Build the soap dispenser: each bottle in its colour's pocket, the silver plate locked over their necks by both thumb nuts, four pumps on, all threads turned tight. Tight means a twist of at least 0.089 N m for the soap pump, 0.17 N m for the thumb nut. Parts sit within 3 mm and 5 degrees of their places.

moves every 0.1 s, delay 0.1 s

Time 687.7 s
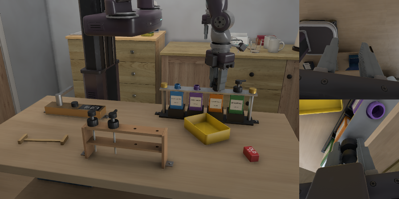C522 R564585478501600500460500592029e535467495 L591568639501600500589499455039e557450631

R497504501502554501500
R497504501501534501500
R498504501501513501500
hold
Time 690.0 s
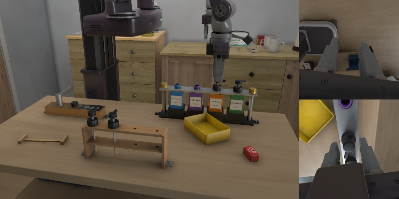C522 R564575479500600501505499600039e531459496 L591568639501600500589499455039e557450631

R499500499500444500500
R499500500500443499500
R499499500501443499500
R498499500501443500500
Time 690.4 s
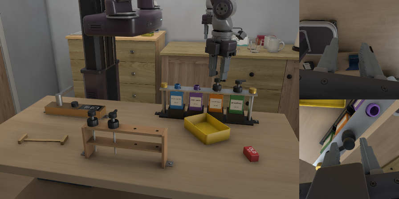C522 R564575479499600500431499572039e531459497 L591568639501600500589499455039e557450631

R498499500500443500500
R499499500500443499500
R499499500501443499500
R499499500501443500500
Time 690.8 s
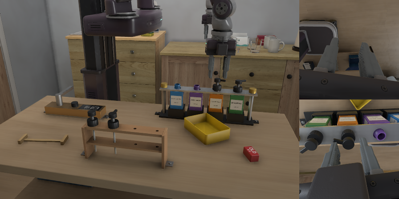C522 R564575479499600500400499497039e531459497 L591568639501600500589499455039e557450631

R499500500501443500500
R499500500500443500500
R499499500500443499500
R499499500501443499500
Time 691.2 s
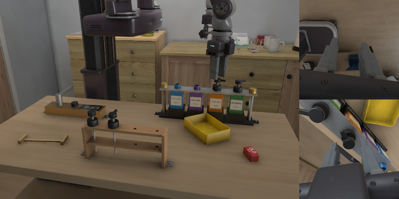C522 R564575479499600499435499424039e531459497 L591568639501600500589499455039e557450631

R499499499501443500500
R500499499500444500500
R500499500500443500500
R499499501500443500500
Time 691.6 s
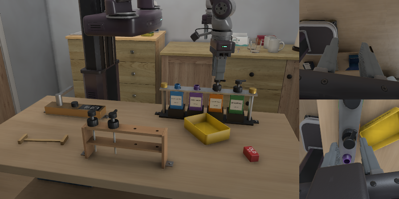C522 R564575478500600499513499401039e531459497 L591568639501600500589499455039e557450631

R499499500501443499500
R499499500501443499500
R499499500500443500500
R499499500500443500500
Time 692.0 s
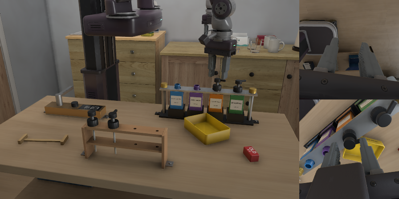C522 R564575478500600500582500443039e531459497 L591568639501600500589499455039e557450631

R499499500500443499500
R499500500500443499500
R499501500500443500500
R499509500500451500500
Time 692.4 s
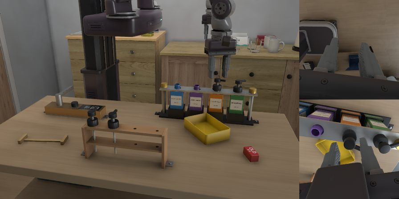C522 R564575478501600499597500523039e531459497 L591568639501600500589499455039e557450631

R499519500500465500500
R498525500500479500500
R499523500500490499500
R498516500500497499500
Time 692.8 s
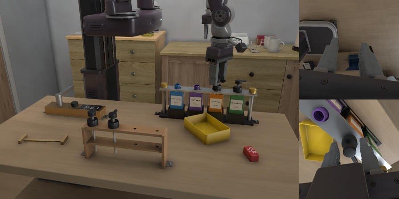C522 R564582478500600499571501570039e534464496 L591568639501600500589499455039e557450631

hold
R499501500500500500500
hold
R499499501500500500486
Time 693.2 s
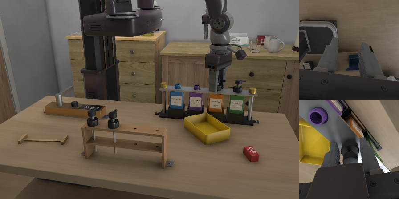C522 R564586478500600499569500573039e535467495 L591568639501600500589499455039e557450631

hold
R499499500
hold
hold
R499499500500514500495
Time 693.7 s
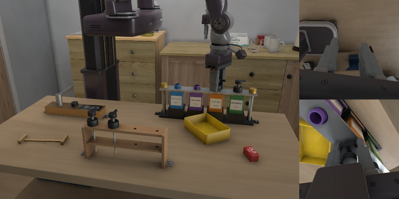C522 R564586478500600499569500573029e535468495 L591568639501600500589499455039e557450631

R499499500500535500500
R499499500500549500500
R499499500500554500500
R499499500500554500500
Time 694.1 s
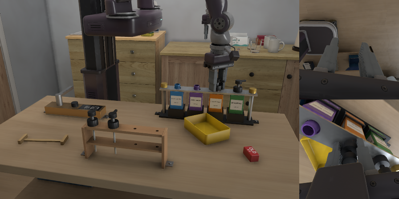C522 R564586479500600500593500537029e535468495 L591568639501600500589499455039e557450631

R499499500500555500500
R499499500500555500500
R499499500500554500500
R499499500499554500500
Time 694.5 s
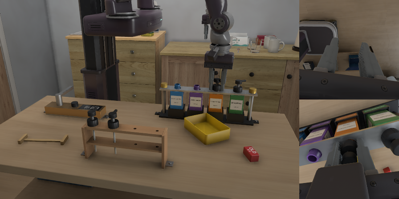C522 R564586479501600500591499460029e535468495 L591568639501600500589499455039e557450631

R499499500499554500500
R498499500500554500500
R498499500500554500500
R498500500500554500500
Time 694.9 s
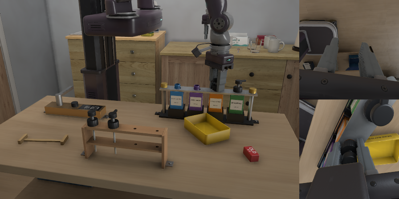C522 R564586479501600499535499406029e535467495 L591568639501600500589499455039e557450631

R498500500500555500500
R498499500500554500500
R498499500500555500500
R498499500500554500500
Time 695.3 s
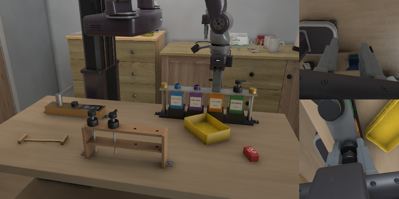C522 R564586478502600499457500410029e535467495 L591568639501600500589499455039e557450631

R498499500500554500500
R498499500500555500500
R498499501501555500500
R498499501501555500500
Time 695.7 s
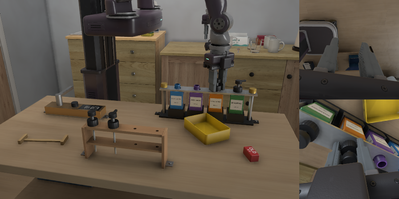C522 R564586478501600498406501467029e535468495 L591568639501600500589499455039e557450631

R499499500500554501500
R499500500500554501500
R499499500500554500500
R498499500500554500500
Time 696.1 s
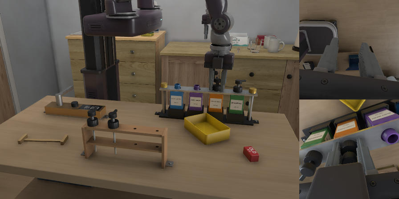C522 R564586478500600499411501545029e535468495 L591568639501600500589499455039e557450631

R499499500500554500500
R499499500500546500500
R499499501500532500500
R498499501500523500500
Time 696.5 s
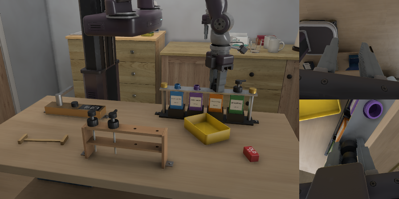C522 R564587478500600499465501594029e535468495 L591568639501600500589499455039e557450631

R499499500500521500500
R499499500501515500500
R499499500500507500500
hold
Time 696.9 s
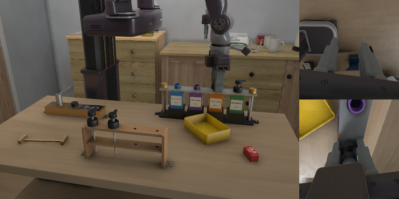C522 R564587478501600499494501600029e535468495 L591568639501600500589499455039e557450631

hold
R499499500500502500511
hold
hold
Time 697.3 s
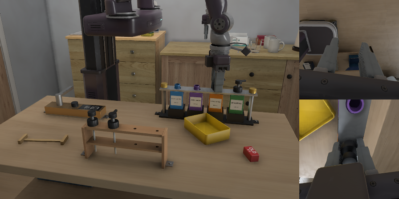C522 R564587478500600499495501600038e535468495 L591568639501600500589499455039e557450631

R499494500
R499487500
R499475500
R499463500
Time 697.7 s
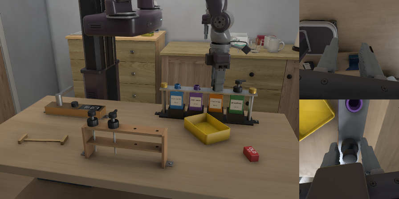C522 R564584478500600499496501600040e534466495 L591568639501600500589499455039e557450631

R499462500500499500500
R498472500
R498484500
hold
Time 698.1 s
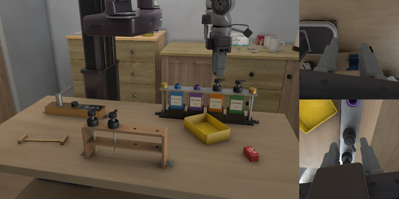C522 R564570478501600499495501600040e529456498 L590568639501600500589499455039e557450631

hold
hold
hold
B495500501
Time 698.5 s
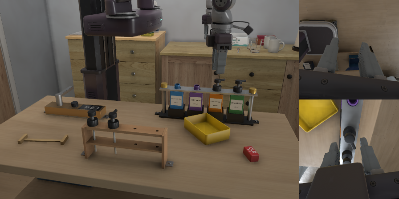C522 R564569478500600499495501600040e529455498 L591568639501600500589499455039e557450631

B482499502
R497498501 B466498503
B455498505
B453498505
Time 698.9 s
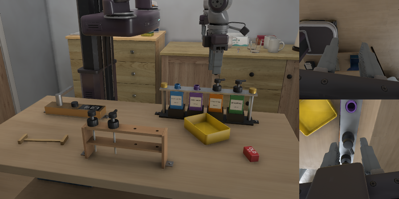C522 R559570480500600499495501600040e522454500 L585569641500600501590500456039e549449633

B460498504
B474499503
hold
hold
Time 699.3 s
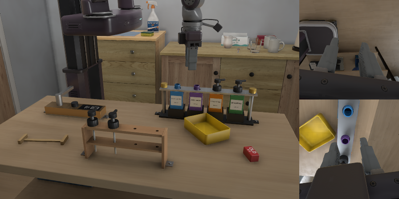C522 R540568486501600499493501600040e507455505 L564567647502600500590498457039e533450638

hold
hold
hold
hold
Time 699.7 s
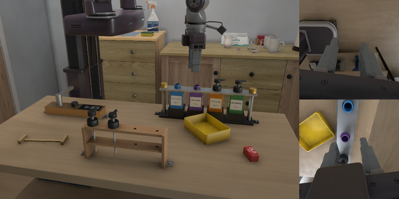C522 R544569486500600499493501600040e507455505 L568569647501600501590500457039e533450638

hold
hold
hold
hold
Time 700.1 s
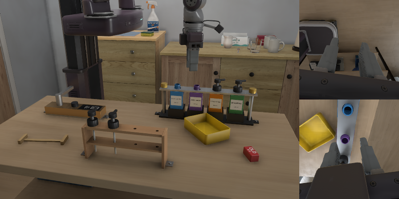C522 R542569486500600499493501600040e507455505 L566568647501600500590499457039e533450638

R493499495500499500500
R486499488500497500500
R476499476500490500500
R467499465500482500500
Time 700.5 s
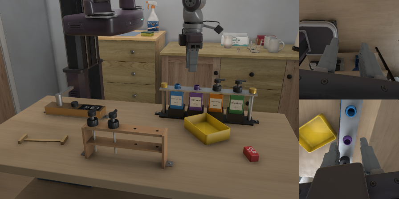C522 R540569484500600499491501600040e506454504 L566568647501600500590499457039e533450638

R461499459500475500500
R458499456500470500500
R457499456500468500500
R457500455500468500500
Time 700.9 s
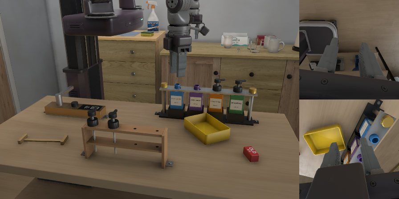C522 R525569467501600499459501591040e497453493 L566568647501600500590499457039e533450638

R457500455499468501500
R457499455499468501500
R457499455499468500500
R457500455500468500500
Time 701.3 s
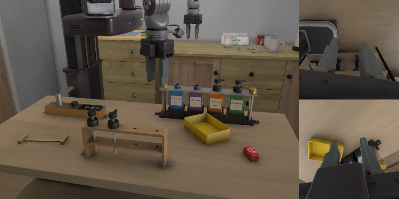C522 R507569448501600499422501563040e486455482 L566568647501600500590499457039e533450638

R456502455500468501500
R457504455499468501500
R460506458499472500500
R464508463499478500500
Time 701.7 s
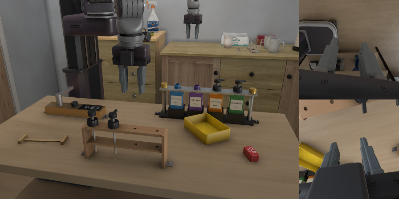C522 R490570429501600500402501521040e475460472 L566568647501600500590499457039e533450638

R474510474499486501500
R485511485499494501500
R493507494
hold
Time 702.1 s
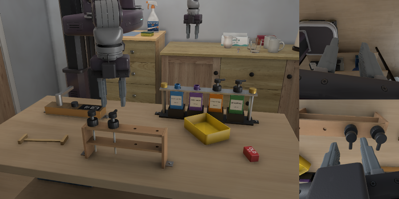C522 R479574417500600500400500499040e469468465 L566568646501600500590499457039e533450638

hold
hold
hold
hold
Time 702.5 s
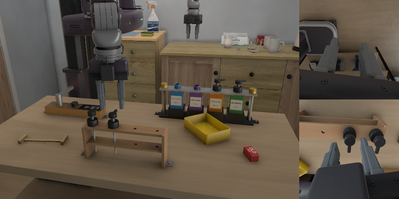C522 R478575416500600499400500499040e468469465 L566568647501600501590499457039e533450638

hold
R500498502
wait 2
R499499501
hold
R498504501
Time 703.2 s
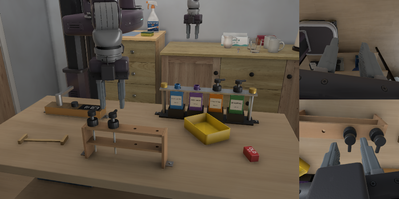C522 R478575417500600499400500499040e468468465 L566568647501600500590499457039e533450638

R498511501
R498520501
R498527500
R499527501
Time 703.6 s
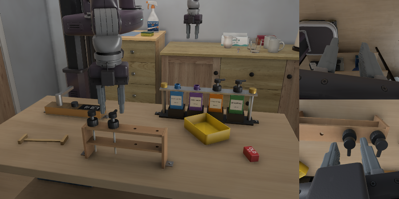C522 R478580417500600500400500499040e468472464 L566568647501600500590499457039e533450638

R499519501
R499510501499500500500
hold
hold
